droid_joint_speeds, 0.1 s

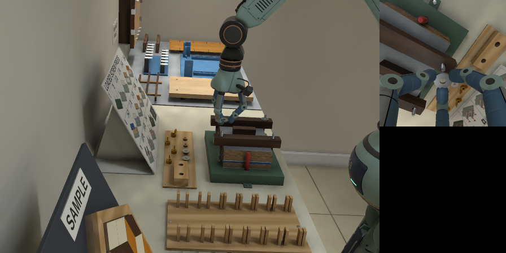R joints 3 30 107 -1 39 -11, 483 -32 158, 1 -1 -100, 99 14 1, 19, tips 0 -19 145, 16 9 144, -14 8 144. Torso joints 321. Base. Camera 471 1237 671, 8 -92 -40, -99 -11 7

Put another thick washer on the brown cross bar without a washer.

[0.01, 0.10, -0.03, 0.00, -0.03, 0.00, 0.97, 0.000, 0.000, 0.000, 0.000, 0.000, 0.000, 0.000, 0.000, 0.000, 0.000, 0.000, 0.000, 0.00]
